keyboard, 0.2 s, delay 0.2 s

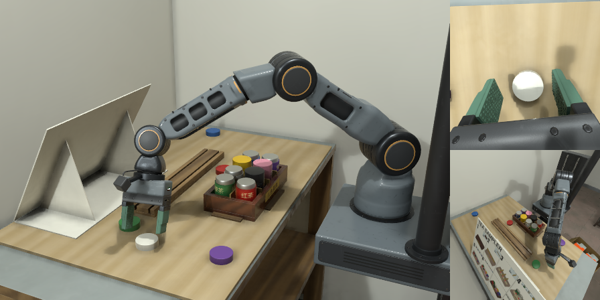R -182 580 983, -10 92 -39, -97 0 25, 70. Base. Camera 1444, 0 38 93, 100 0 0

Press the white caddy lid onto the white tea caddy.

> f11 x7
